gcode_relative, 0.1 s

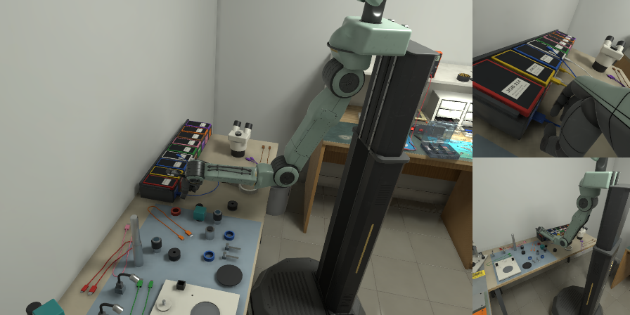R 621 -138 787, 27 -7 -96, -25 -97 0, 6, tips 22 38 129, 24 75 131, 8 53 90, -13 48 80. Base. Camera 572 1127 1745, -11 -85 -52, -99 9 6

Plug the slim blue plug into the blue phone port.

G91 G1 X-7.6 Y-1.8 Z12.9 A0.0 B0.0 C-0.3 S5.6
